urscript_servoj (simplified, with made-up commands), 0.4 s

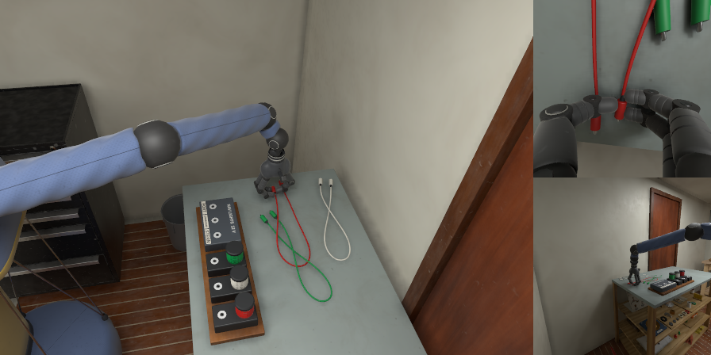R joints 98 -9 -130 41 -65 36 -38, 1005 96 2, 0 3 -100, -100 -5 0, 7, tips 0 -17 158, 15 12 159, -15 13 159. Torso joints 657. Base. Camera 690 -934 1056, 20 71 -67, 97 -24 3
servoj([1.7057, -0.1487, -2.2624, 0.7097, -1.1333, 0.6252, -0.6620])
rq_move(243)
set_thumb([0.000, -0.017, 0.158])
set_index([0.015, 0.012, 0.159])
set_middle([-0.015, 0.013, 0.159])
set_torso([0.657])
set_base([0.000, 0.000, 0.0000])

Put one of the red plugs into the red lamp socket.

servoj([1.7094, -0.1506, -2.2643, 0.7073, -1.1382, 0.6328, -0.6649])
rq_move(255)
set_thumb([0.000, -0.002, 0.148])
set_index([0.015, 0.001, 0.153])
set_middle([-0.015, 0.000, 0.153])
set_base([0.000, 0.000, -0.0001])
